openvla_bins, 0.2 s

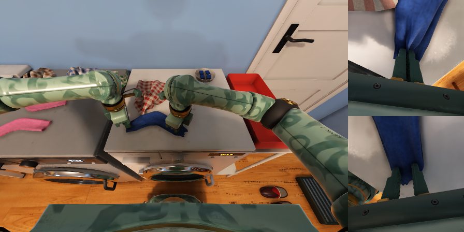R 18 52 485, -1 59 81, 51 -70 51, 21. L -198 36 498, 1 60 80, 39 74 -55, 3. Base. Head 0 54. Camera 1293, 0 -58 -81

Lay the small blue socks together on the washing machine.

128 128 127 128 128 128 58 128 128 128 128 128 128 5 128 128 128 128 128
